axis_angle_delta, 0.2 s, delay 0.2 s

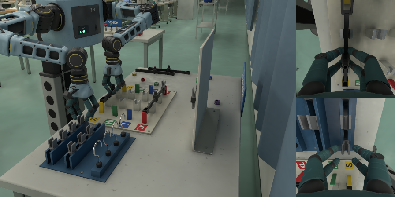R 374 -362 73, 0 0 -100, -98 -18 0, 31, tips 19 -23 131, 19 24 131, -19 24 131, -19 -24 131. L 308 -78 62, -2 0 -100, 98 18 -2, 2, tips 19 9 130, 19 -9 130, -19 -9 130, -19 9 130. Base. Camera 1000 -1007 523, -44 80 -40, 88 48 0

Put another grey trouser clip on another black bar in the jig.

right position: 0.0 0.0 -0.7; rotation: -0.17 -0.94 -0.30 0.1; gripper: 1.3; thumb: 0.0 0.9 0.0; index: 0.0 -1.0 0.0; middle: 0.0 -1.0 0.0; ring: 0.0 0.9 0.0
left position: 0.0 0.0 -0.4; rotation: -0.31 -0.95 -0.06 0.1; gripper: 0.0; thumb: 0.0 -1.6 -0.8; index: 0.0 2.5 -1.5; middle: 0.0 2.6 -1.6; ring: 0.0 -2.6 -1.6
base: 0.0 0.0 0.0
